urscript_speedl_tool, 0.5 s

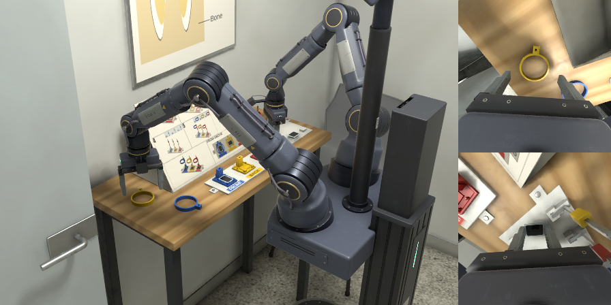R 163 992 1862, 0 100 0, -26 0 96, 40. L -265 957 1459, 0 100 0, 95 0 30, 100. Base. Camera 1868, 0 50 87, 100 0 0

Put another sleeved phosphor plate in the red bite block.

speedl(in_tool([0.047, -0.168, -0.055, 0.00, 0.00, 0.88]), a=5) # right
rq_move(254) # right
speedl(in_tool([0.000, 0.000, 0.000, 0.00, 0.00, 0.00]), a=5) # left
rq_move(23) # left
set_base([0.000, 0.000, 0.000])
